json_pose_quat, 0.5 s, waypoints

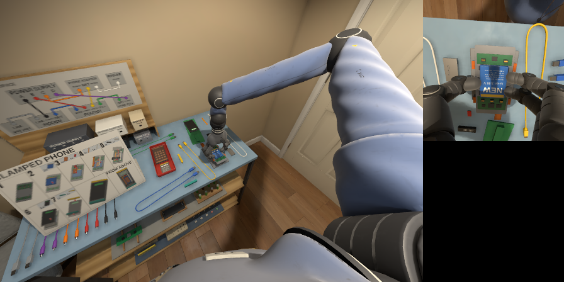R 644 -188 48, 0 0 -100, -26 97 0, 43, tips 0 -34 159, 15 31 160, -15 31 160. Base. Head -15 45. Camera 133 -25 694, 68 -17 -71, -25 -97 0
{"arm": {"position": [0.644, -0.188, 0.048], "rotation": [0.002, -0.132, 0.991, -0.001], "gripper": 0.043, "thumb": [0.000, -0.034, 0.159], "index": [0.015, 0.031, 0.160], "middle": [-0.015, 0.031, 0.160]}, "base": [0.000, 0.000, 0.000], "head": [-0.254, 0.788]}

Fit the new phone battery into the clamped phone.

{"arm": {"position": [0.644, -0.189, 0.050], "gripper": 0.042, "thumb": [0.000, -0.034, 0.160], "index": [0.015, 0.033, 0.161], "middle": [-0.015, 0.033, 0.161]}}
